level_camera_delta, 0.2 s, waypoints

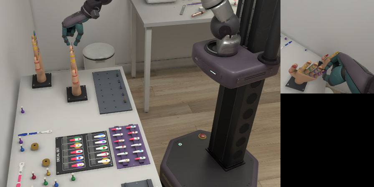R -270 632 1228, -12 99 1, -99 -12 -9, 4, tips 15 33 124, 16 61 125, 7 43 70, -10 40 62, -22 40 56. Base. Camera 1629, 1 58 81, 100 -1 0

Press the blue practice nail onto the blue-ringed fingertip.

R500500500500500500501t500500500i500500500m499500504r500500502l501499503
